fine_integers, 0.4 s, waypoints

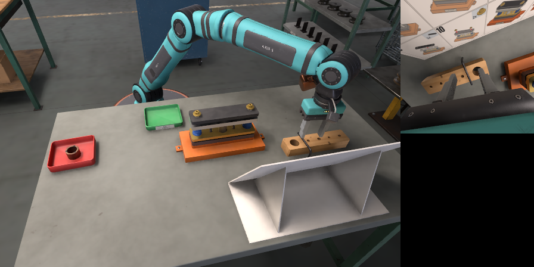R 647 696 104, 0 0 -100, 16 -99 0, 50. Camera 1274 381 668, -72 -5 -69, -8 100 1
64711,69628,10445,31305,2476,18,4989

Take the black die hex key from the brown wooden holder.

64924,70575,8129,31056,4617,2,4989
